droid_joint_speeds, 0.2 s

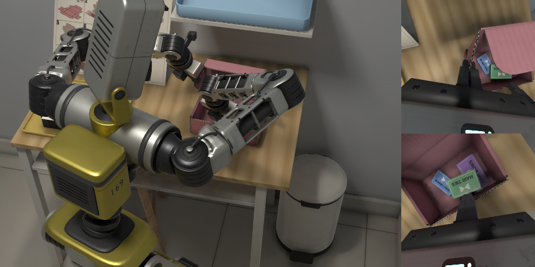R joints 103 20 -123 106 66 -61 101, 472 -72 95, 41 -3 -91, -9 -100 0, 0. L joints 76 30 -80 101 53 -82 63, 526 78 155, 47 -6 -88, -12 -99 0, 2. Torso joints 376. Base. Camera -767 -771 1457, 59 38 -71, 53 -85 -1

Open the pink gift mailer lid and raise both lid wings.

[0.02, 0.25, -0.04, -0.21, 0.06, 0.39, -0.88, 0.99, -0.01, 0.00, 0.00, 0.00, -0.01, 0.01, 0.00, 1.00, 0.000, 0.000, 0.000, 0.00]
